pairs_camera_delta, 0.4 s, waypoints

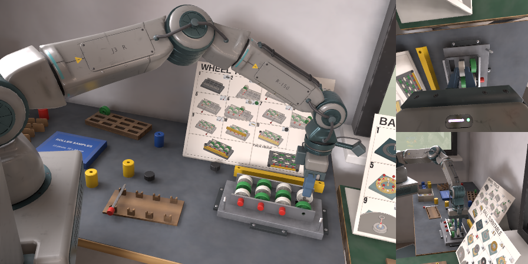R 275 144 930, -6 86 50, -25 47 -85, 13. Base. Camera 648, 7 -87 -50

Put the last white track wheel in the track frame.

position x=-1 y=+7 z=+4 grip=-7 | base forward=+0 left=+0 turn_left=+0.0
